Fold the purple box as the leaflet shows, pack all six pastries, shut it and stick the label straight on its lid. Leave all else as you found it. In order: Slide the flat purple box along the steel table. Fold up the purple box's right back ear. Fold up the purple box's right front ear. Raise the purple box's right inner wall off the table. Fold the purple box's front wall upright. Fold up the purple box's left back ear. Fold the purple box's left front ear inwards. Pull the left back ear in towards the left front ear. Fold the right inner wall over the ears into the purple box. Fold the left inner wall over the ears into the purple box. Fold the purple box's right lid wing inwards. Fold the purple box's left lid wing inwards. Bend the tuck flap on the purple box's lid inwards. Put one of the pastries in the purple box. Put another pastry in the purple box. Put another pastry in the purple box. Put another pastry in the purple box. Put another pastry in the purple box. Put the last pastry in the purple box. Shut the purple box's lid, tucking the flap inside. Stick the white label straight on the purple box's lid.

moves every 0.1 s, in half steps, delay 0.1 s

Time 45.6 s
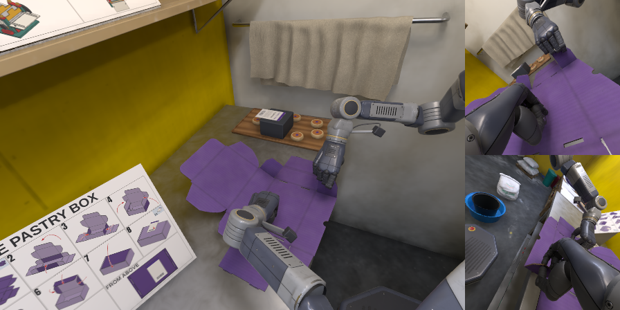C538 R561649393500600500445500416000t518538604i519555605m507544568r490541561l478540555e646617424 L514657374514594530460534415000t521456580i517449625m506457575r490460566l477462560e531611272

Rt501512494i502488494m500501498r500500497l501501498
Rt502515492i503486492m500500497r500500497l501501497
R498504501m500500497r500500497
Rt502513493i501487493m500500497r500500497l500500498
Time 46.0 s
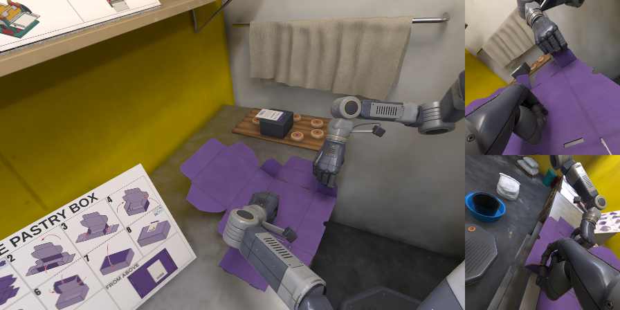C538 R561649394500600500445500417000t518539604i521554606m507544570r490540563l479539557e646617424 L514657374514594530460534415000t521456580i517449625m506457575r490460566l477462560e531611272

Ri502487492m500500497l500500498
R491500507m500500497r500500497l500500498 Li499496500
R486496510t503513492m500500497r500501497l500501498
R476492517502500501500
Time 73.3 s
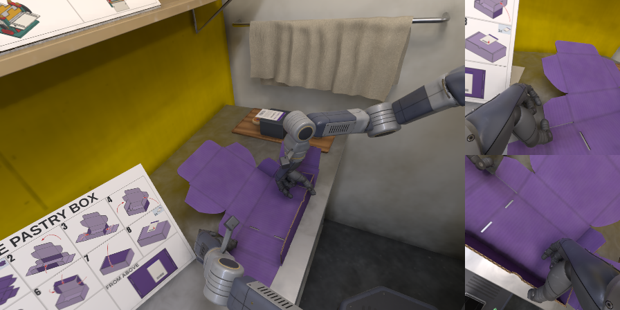C538 R536652390546585474425553541047t515500624i515580625m506544567r490542559l479541554e603612421 L476657358534571562588499453018t517476606i517430607m506457574r490460566l479461560e538612259

Rt500507501i500506501 L527496513500526500500e485490512
Rt500505501i500507501m500500501r500500501l501499501 L535480505500522500500
Ri500508500m500500503r500499502l501499502 L540466495500514500500
Ri501508500r500499503l500499503 L552464500500508500500
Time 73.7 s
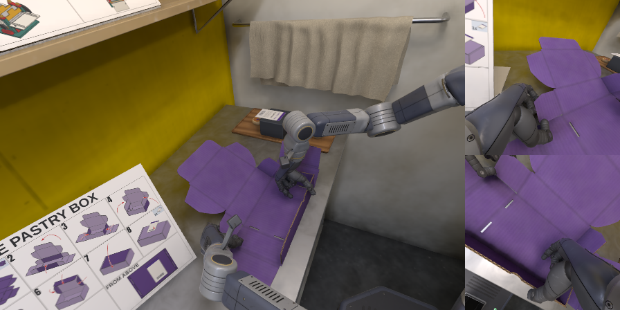C538 R535652390546585474425553541048t515499624i515580626m506544566r490542559l478541553e603612421 L481657360543571556580500440018t517476606i517429607m506457574r490460566l479461560e535611262

Rt500510501i501505500r500500501l500500501 L555468510i500501500
Rt500512501i501503501m500500499r500501498l500501499 L554478523e508500485
Rm500500497l501501498 L551488534e501500496
Rt500510501r500501497l501501498 L543498544e497502511
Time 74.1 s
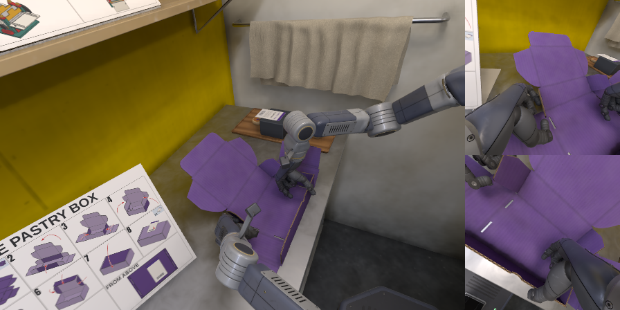C538 R536652390546585474425553541047t515500624i515580626m506544568r490542560l478540554e603612421 L494650363544571555578500437018t517476606i517429607m506457574r490460566l479461560e539612256

Rt500508501i500505500 L531510554e490504525
Rt500506501i500507500r500500499 L521520554i500501501e485504535
Rt500505501i500508500m500500502r500499501l500499501 L512528551
Rt500504500i500509500m500500503r500499503l500499502 L502506531
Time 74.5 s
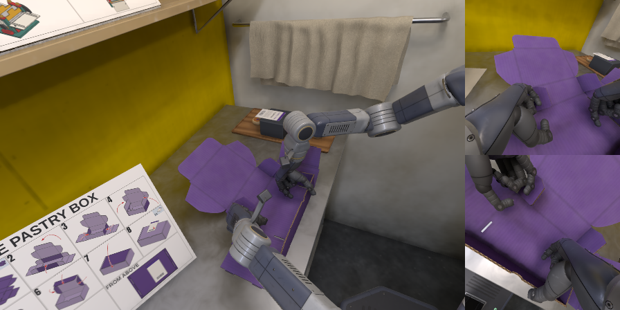C538 R536652390546585474425553540047t515500624i515580626m506544565r490542558l479541553e603612421 L500652372545571555578500437018t517476606i517430607m506457574r490460566l479461560e537612261

Rt500506500i500508500m500500503r500499503l500499503 L493462498
Rt500508501i500506501l500500502 L483430469
Rt500507501i500508500 L478422456e486468464
Rt500505501i500509500 L476434442i500499499e495472458
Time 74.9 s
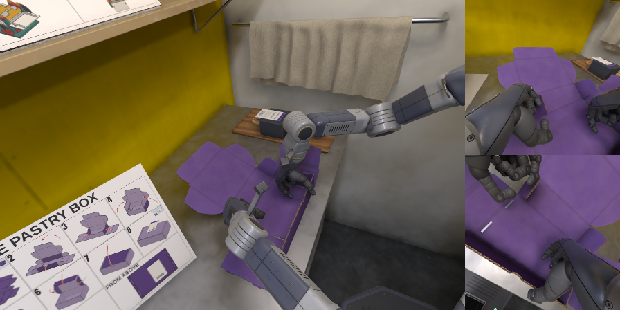C538 R536652390546585474425553540047t515500624i515579626m506544568r490541561l478540555e603612421 L498644372544571555578500437017t517476606i517431608m506457574r490460566l479461560e535610261

Rt500504501i500509500 L476460421e516486452
Ri500510501m500500501r500500501 L491488407e540504448
Rt500504501m500499502l501499501 L519508403e563516443
Rt500506501i500509501r500500502 L543522407e581524447
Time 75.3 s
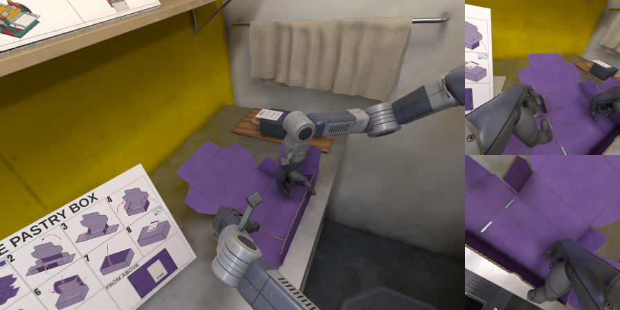C538 R536652390546585474425553540048t515498624i515579626m506544569r490541562l478540556e603612421 L494637354544571555578500437018t517476606i517430607m506457574r490460566l479461560e538607250

Rt500509501i500507500r500499500 L553528413e589524455
Rt500511501i500504500m500501498r500500498l500501498 L560536432e589522467
Rt500511501m500500497l500500498 L567544457499502498500e584522481
Rr500500497l500501498 L560552486e563522497
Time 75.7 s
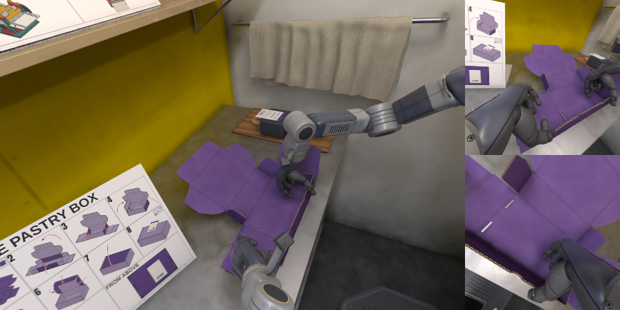C538 R536652390546585474425553540047t515500624i515579626m506544569r490541561l479540555e603612421 L506644336544571555578500438018t517476606i517430607m506457574r490460566l479461560e558612239

Rt500507501i500506501m500500497r500501498l500501498 L539556512e534522511
Rt500505500i500507500l500501499 L524550533e510520520
Ri500508500m500501500r500501500 L516534543e496516522
Rt500504501i500509500m500500502r500500502l501499502 L500518546e480512524
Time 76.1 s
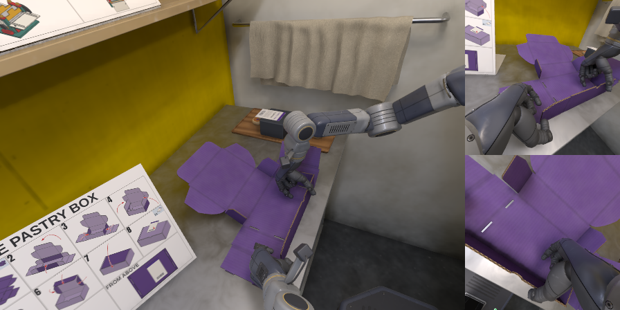C538 R536652390546585474425553540047t515500624i515579626m506544566r490542559l478541553e603612421 L515655340545570555578500437018t517476606i517430607m506457574r490460566l479461560e568617241

Rt500503501i500510500m500500504r500499503l501499503 L474512542e460508528
Ri500511500r500499503 L460510544e449504533
Rm500500503r500499503l500500502 L467510553e449502535
Rt500507501i500507501r500500501 L483510561e458502534
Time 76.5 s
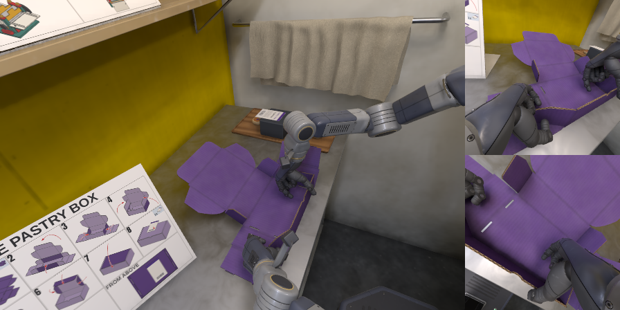C538 R536652390546585474425553540048t515498624i515579625m506544570r490541562l479540556e603612421 L509657350545571554577499437018t517476606i517430607m506457574r490460566l479461560e560619247

Rt500509501m500500499r500500499l500500499 L503508563
Ri500506501m500500497r499501498 L521508561
Rr499500497l500500498 L538506556l499500501
Rm500500498r500501498l500501498 L552502546
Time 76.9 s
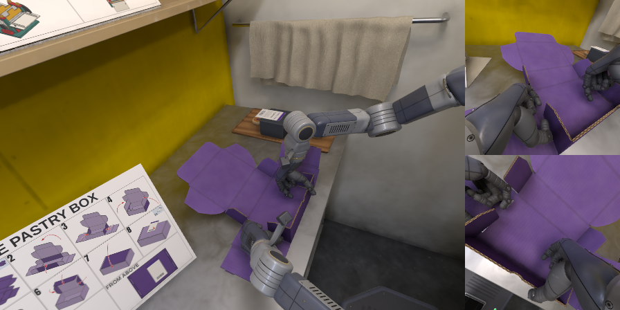C538 R536652389546585474425553541047t515500624i515579626m506544569r490541562l479540556e603612421 L509658361544571554578500437018t516476606i517430607m506457574r490460566l479461559e552620254

Rt501506501i501508500 L561500535
Rt501505501i501509500m500500501l501500500 L551500521e521510501
Rt500504501i500510500r500499501l501499502 L527500509t502502500
Rt501509501i500508500 Lt503503501
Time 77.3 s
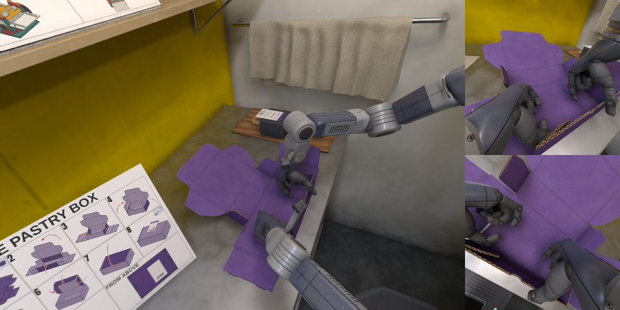C538 R536652390546585474425553540048t514498624i515578626m506544568r490542560l479540554e604612421 L519658368544571554578500437015t515473606i517430607m506457574r490460566l478461560e555622256

Rt501512501i500506500m500500499l500501500 L509500502t503504501l501500500
Rt501514501i500504500m500500497r500501498l500501498 Lt504505501
Rr500500497 L498488499t504505501
Rt502510502i500506501m500500497r500500497l500501498 L478468494
Rt502508501i500509501m500501499r499501498 L471442491t502504501
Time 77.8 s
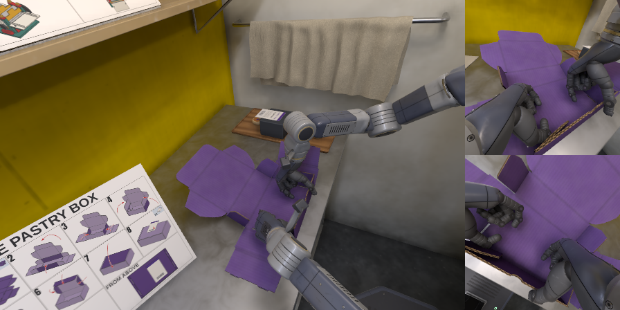C538 R536653389547585474426553540047t513499624i515577625m506544567r490541560l479541554e604612420 L519658369545571554577500437016t516474606i517430607m506457574r490460566l479461560e554622256

Rt502506501i500510500m500500501r499501500l501500500 L481416491
Rt502506501i500511500m500500503r500500502l500499501 L483414476e475472476
Ri500512500m500499504r500499503l501499502 L471436446t499499500e487470462
Rt501505501r500499503l500499503 L456456429505496496500t497507502i499491502e508480461
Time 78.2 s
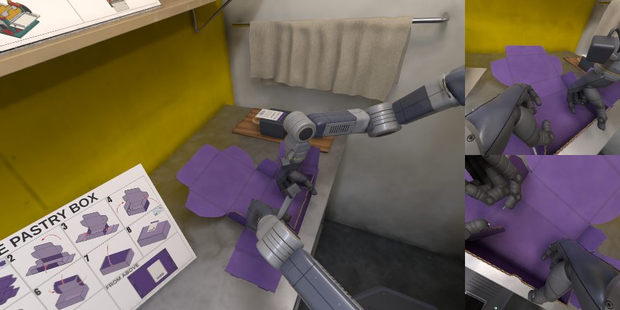C538 R536653389547585474426553540048t514498624i516577625m506544566r490541559l479541553e604612420 L513641365545571555578500437021t519479607i517430607m506457574r490460566l479461560e548617253

Ri499513500m500500503r500500503 L447466434514490490500t496512509i498483514e521496471
Rt501505501r500500503l500499502 L447476452521488486500t497516515i498484517e522508490
Rm500500502l501499502 L452486478524486483500t499513514
Rm500500502r500500502 L457500508526486482500t502507509
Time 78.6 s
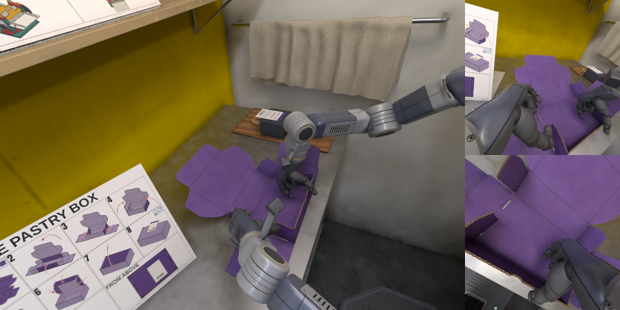C538 R536653389547585474426553540048t514497624i515577625m506544570r490541562l478540556e604612421 L503632352545562564581500442039t516490616i515414620m506457574r490460566l479461560e552615247

Rt502508501i500510501m500500501r500500501 L464514535526490482500t501501503i501498502
Rt502509501i500509501m500500499r500500499l500501499 L468522550527492484500t500499501
Rm500500497r500500497l500501498 L472524555525492485500t498501500
Rt501507501i500511500 L475524552523492485500t499502500
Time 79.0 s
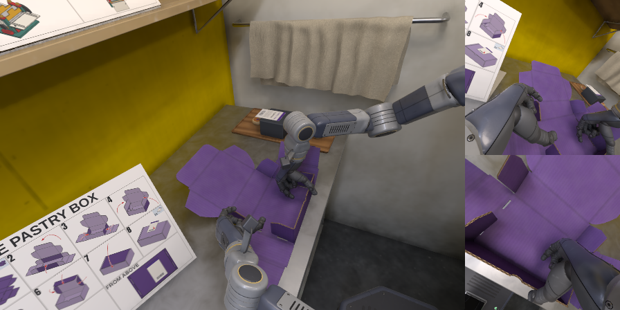C538 R536653389547584474426553540047t514498624i515577625m506544572r490541564l479539558e603612421 L494634358547542578586500449047t516495624i515410626m506457574r490460566l479461560e552620255

Rt501506501m500500499r500500499 L476522548522492488500
Rt501505501i500512500m500500501 L482516534514494492500
Rr500500501l500500501 L494506514
Rt501505501i499513500m500500502r500500502 L499500502502498499500
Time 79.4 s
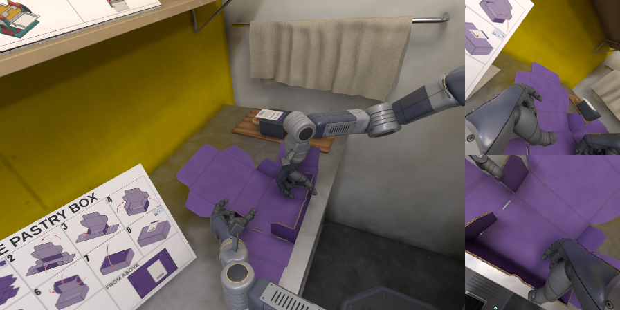C538 R536653389547585474426553540047t514498624i516577625m506544569r490541562l479540556e604612421 L489637368546526585588500452049t515497624i515410626m506457574r490460566l479461560e550623266

Rt501505501l500499502
Rm500500502
Rr500500501
Rt501507501i500511501
Rt501508501i500510501m500500499r500500499l501501499 L500500500
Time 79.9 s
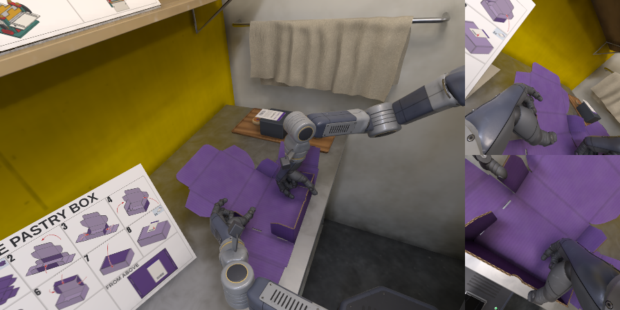C538 R536653389547584474426554540048t514497624i515577625m506544572r490540564l478539558e604612420 L488637369545524586588500453049t515497624i515410626m506457574r490460566l479461560e550624266

Rt501509501m500500498l501501498
Rt501508501m500500497r500501498
Rt501506501i500511500
Ri500512500
Rt501505501m500500501r500500501l500500501 Le494494493
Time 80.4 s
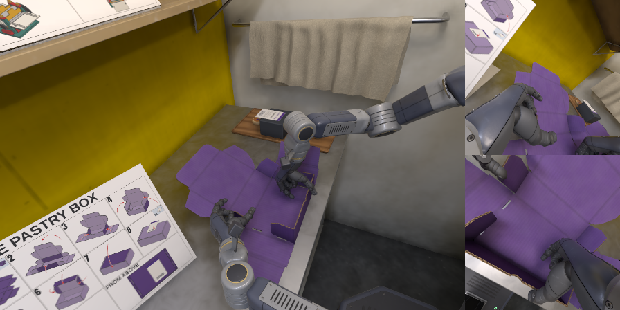C538 R536652389547585474426553540047t514498624i515577625m506544570r490541562l479540556e604612421 L488637369545524586588500453049t515497624i515410626m506457574r490460566l479461560e550624266

Rt501505501i499513500m500500502r500499501 Le483484484
Rt501504501r500499502 Le477478475
Rm500500502l500499501 Le472474473
Le472472474
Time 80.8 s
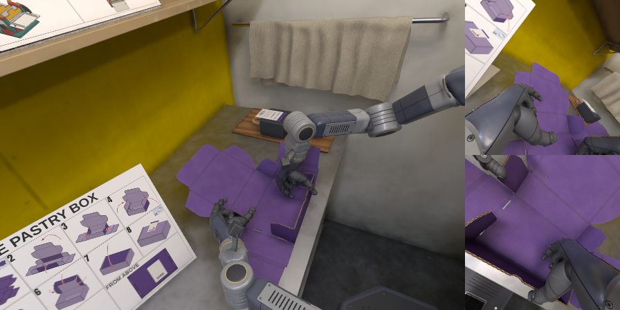C538 R536653389547585474426553540048t514497624i515577625m506544571r490541563l479540557e604612420 L488637369545524586588500453049t515497624i515410626m506457574r490460566l479461560e547621263

Rt501509501i500510500 Le471470479
Rt501511502i500508501m500500498r500501498l500501498 Le472470481
Rm500500497r500500497
Rt502509501i500509501l501501498
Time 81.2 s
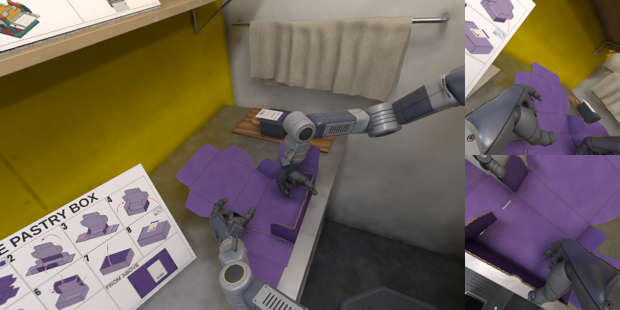C538 R536653389547584474426553540048t514497624i515577625m506544572r490540564l479539557e604612420 L488637369545524586588500453049t515497624i515410626m506457574r490460566l479461560e541614257

Rt502511501i500507500m500500497r499500497l500501498
Rt502513501i500505500m500500497l500501498
Rt501511501i500506500m500500497r500501497l500500498
Rt501509501i500508501r500501498l500500498 L502502499
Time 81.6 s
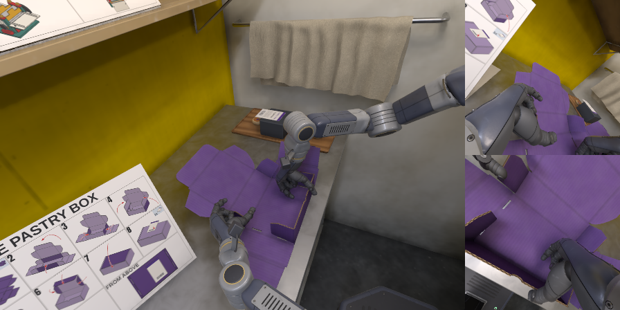C538 R536653389547585474426553540047t514499624i515577625m506544568r490541560l478541554e604612420 L488637369545524586588500453049t515497624i515410626m506457574r490460566l479461560e541614257

Rt501507501i500510501m500501499r500501499l501500499 L507516502
Rt501506501i500511501m500500501r500500501l501500501 L511532503500498500500
Rt501505501m500500502r500500503l501499502 L514538505e515516508
Ri500512500m500500503l500499503 L513536503498498501500
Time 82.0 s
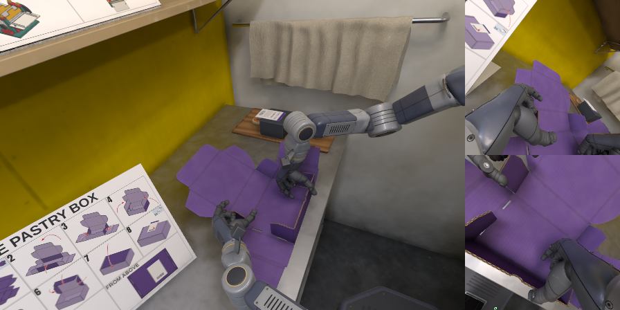C538 R536652389546585474426553540047t514499624i515577625m506544566r490541559l479541553e604612420 L490641369545524586589500454049t515497624i515410626m506457574r490460566l479461560e543616258

Rt501505501i500513500m500500503r500500503 L518520499498498501500
Rt501505501m500500503l500500502 L525502491
Rt501505501m500500503r500499502 L528488488
Rt501505501r500499502l501500502 L528486488i499500500
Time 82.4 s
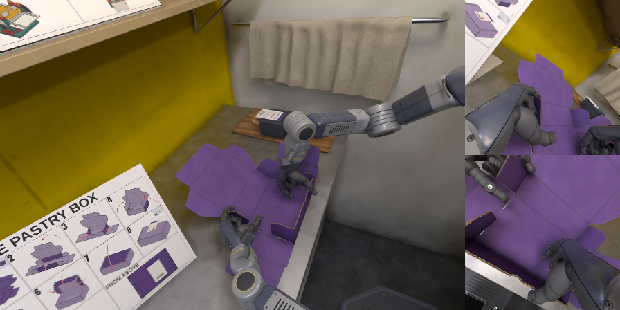C538 R536653389547585474426553540048t514497624i516577625m506544570r490541562l478540556e604612421 L494645368544524587589500455049t515497624i516409626m506457574r490460566l479461560e547618257

Rt501508501i500510500 L530490488i499501500
Rt501509501i500509500m500500499r500500499l500500499 L532494487
Rt501510501m500500497r500501498l500500498 L532496487i499503500
Rt501508501i500510501r500500497 L532500487e522500482
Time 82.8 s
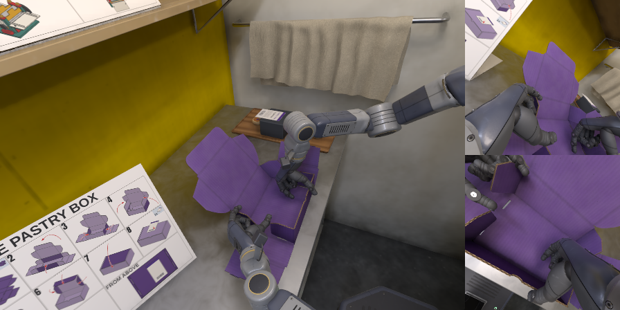C538 R536653389547585474426553540048t514498624i516577625m506544572r490540564l479540558e604612421 L500643365544524587589500455050t515497624i516407625m506457574r490460566l479461560e552619252

Rt501507501i500511501r500501498 L530504488e522500483
Rt501505501 L530508488i498503500e525502487
Ri500512500m500500501r500500501 L528512488i498504500e524504489
Rm500500502l500500501 L526516491499500498500e520504490
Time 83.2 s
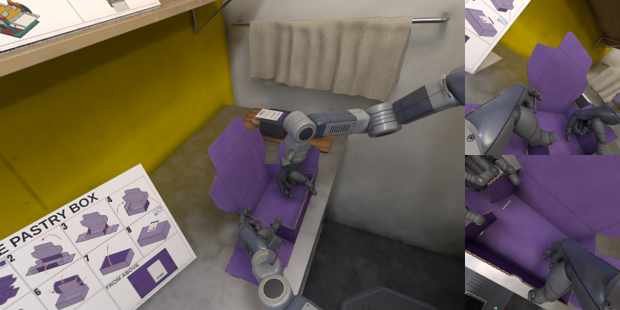C538 R536652389547585474426553540047t514498624i516577626m506544569r490541561l479540556e604612420 L506643363543524587589500455050t515497624i516408625m506457574r490460566l479461560e557619249

Rt501505501i500513500r500499502 L520520497498500494500
Rm500500502r500500502l500500502 L511522503496500493500i497503500
Rt501504501m500500502 L505520505t496501500
Lt494502499i496500499
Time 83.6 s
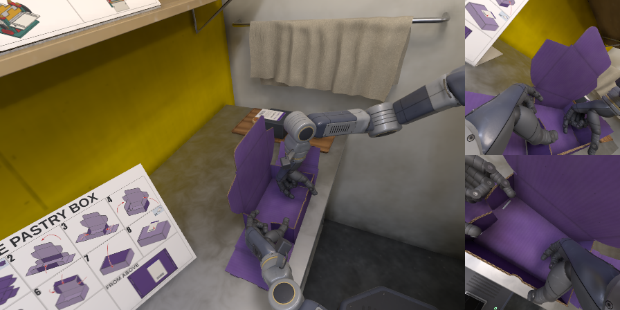C538 R536652389546585474426553540048t514498624i516578625m506544571r490540563l478540557e603612420 L511645362544523587589498455046t519496625i517412626m506457574r490460566l479461560e560619247

Rr500500501 L500516500t492502499
Rt501508501i500510501 Lt491503499i495498499
Rt501510501i500508501m500500498r500500498l501500498 Li495497499
R504514499t501511501i500507501m500500497 Lt490504499i495496499
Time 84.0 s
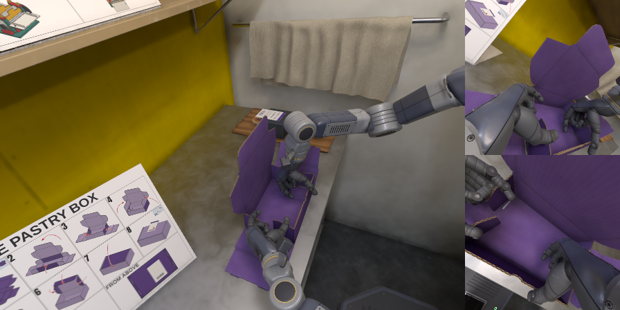C538 R536652389546585474426553540048t514497624i516577625m506544572r490541564l478540558e603612420 L511645362544524587589498455045t520495624i517413625m506457574r490460566l479461560e560619247

R506498498t501508501i500510500m500500498 Lt489504499i494496499
R508476498t500502501i499514500m500500502r500500502l500500502
R508452500499502498500t500496500i499514499m500500504r500499503l500499503 Lt488504499i494496499
R513438501500500500500t500493500i500509500m500500504 Lt488503499
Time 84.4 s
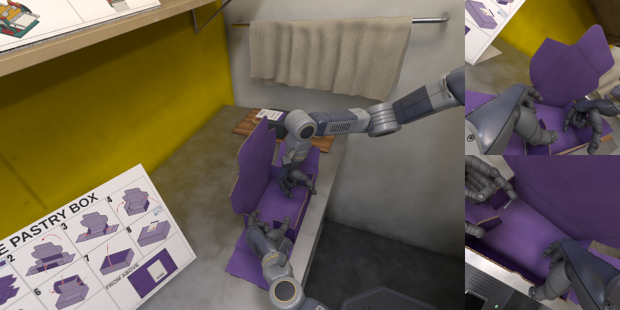C538 R537650389547584474426554540046t515504625i516586626m506544570r491541562l479540556e603612421 L511645362544524586589498455048t519497624i515411625m506457574r490460566l479461560e560619247

R518428505502494506500i500505500r500500502e498478521 Lt487502499
R522422511503488512500t500498500i500502500l500500501e508472535 Lt486502499i495497499
R522436519503484518500e524472543 Li495497499
R520456521504480524500e539484537 Lt485500498
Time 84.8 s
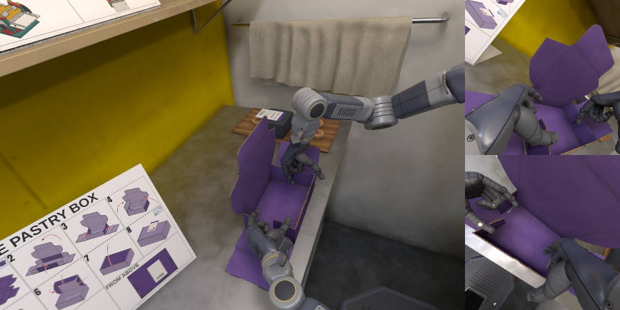C538 R541634390544587477422550538057t515497625i515596626m506544574r491540566l479539559e603607426 L511644362544524586589497455050t518499625i515410625m506456574r490460566l479461560e559619247

R519468524505476526500 L497518497498500499500t488501499i497498500
R517474524505476526500 Lt495495500i500505500m500500499l500500499
R515476523505476526500 Lt497491500i500509500m500500497r500500497l500500497
R517474522503476526500 L499518498t497487500i500512500
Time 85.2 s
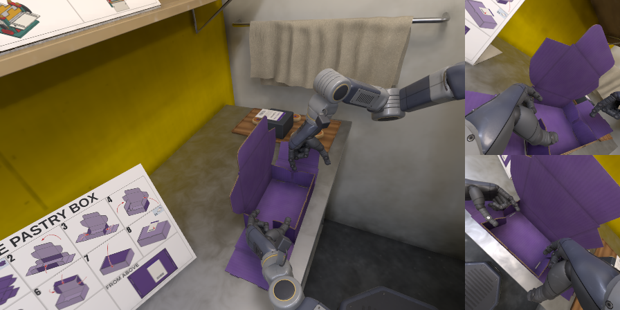C538 R544627395532594485410535526057t515498625i515596626m506544574r491540566l479539560e613606432 L511644362545524586589497455050t518498625i515409626m506456574r490460566l479461560e559618247

R517474524503478526500 Lt496491500i499506500m500500497r500500497l501500497
R518474526505478526500 Lt495496500i498500500m500500497r500500497l501499497
R518476526505476526500 Lt494500500i498496500m500500497
R518478526503476526500 Lt494502500i498495500m500500497r500499497
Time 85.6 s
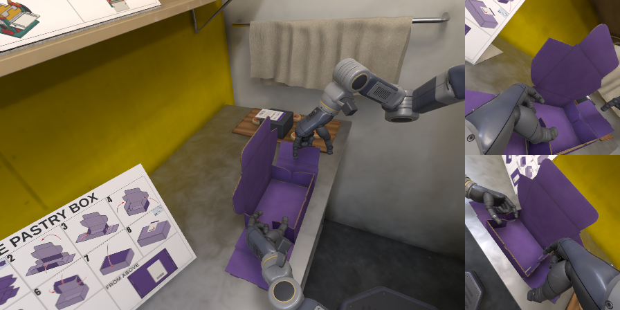C538 R547621401514599492402515510057t515498625i515596626m506544574r491540566l479539560e626609433 L511645362545524586589497455038t521491625i517419626m506456571r490460562l479461557e559619247

R516480529502474524500 Lt494502500i498495499m500500497r500499499l500500499
R515482531502472522500e557510489 Lt494502500i498495499m500500499r500499500l500500501
R514486536501472518500 Lt494502500m500500501r500500502
R513492540500470516500 Lt494502500m500501503r500500503l500500502
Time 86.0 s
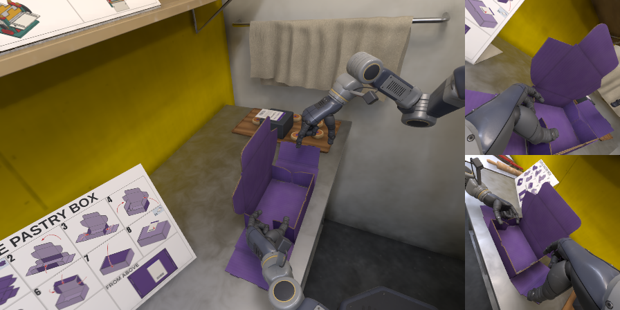C538 R550616408494600496401493488057t515498625i515596626m506544574r491540566l479539560e639613430 L511645362545524586589497455043t521494625i518416626m506456568r490459560l479460554e559619247

R511496541497468513500 Li497496500l500501502
R510500543497466511500 Li497496500m500500503r500500502
R508502545498464509500 Lt493501500l500501502
R509504547498464507500 Lr500500501
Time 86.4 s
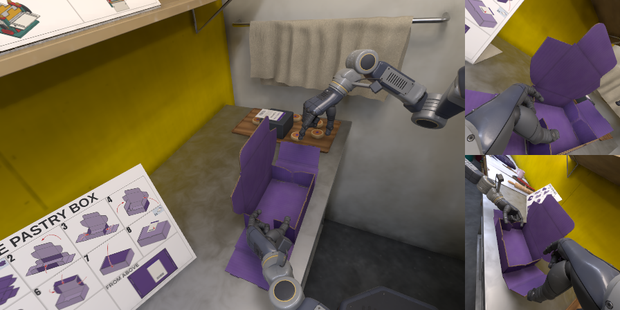C538 R552615416485599493407483468057t515498625i515596626m506544574r491540566l479539560e646613428 L512645362545524586589497455045t522496625i518413626m506457570r490459563l479460557e559619247

R509506547497466505500 Lr500500501
R506506546497466505500 Lt493499499i497500499m500500501
R506506546498466507500 Lt494494500i498505500m500500499r500500499l501499499
R505504542500468506500 Lt494491500i498507500m500500497r500500497l501499497
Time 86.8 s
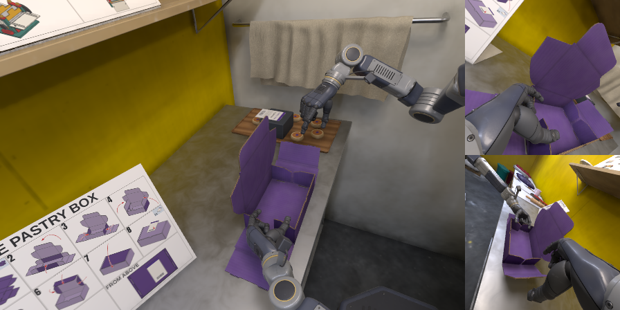C538 R554616428482597485422477442057t515498625i515596626m506544574r491540566l479539560e645609432 L512645362545524586589497455046t522496625i518413626m506457572r490459564l478461558e559619247

R505502526499480502500e491478519 Lt494495500i498503500
Lt493499500i497499499m500500497r500500497
Lt493501500i497496499l500499498
Lt493502500i497495499l500500499
